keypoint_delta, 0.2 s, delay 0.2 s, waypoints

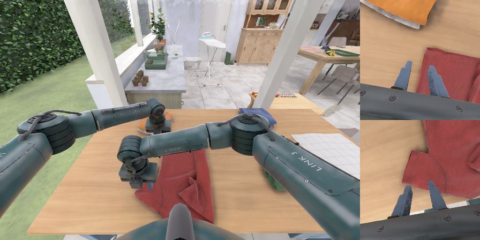R -129 493 224, 0 100 0, 100 0 -5, 33. L -94 491 461, 1 99 17, 100 0 -6, 33. Base. Head 0 39. Camera 1384, 0 63 78, 100 0 0

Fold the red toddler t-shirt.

R457531501504501503504499503 L520532502504499499504501500 B500500500 E500500
